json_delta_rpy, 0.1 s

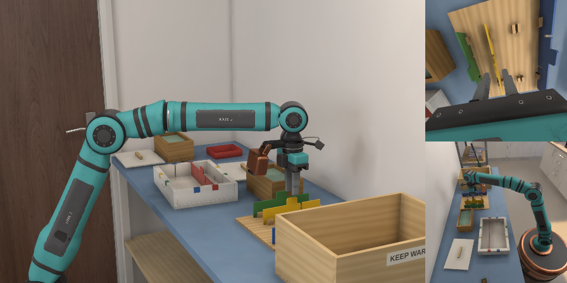R 858 -95 109, 0 0 -100, 33 -94 0, 27. Base. Camera 521 -1769 703, 6 97 -25, 100 -7 -3

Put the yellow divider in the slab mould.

{"arm": {"position": {"x": 0.1, "y": 0.1, "z": -13.8}}}
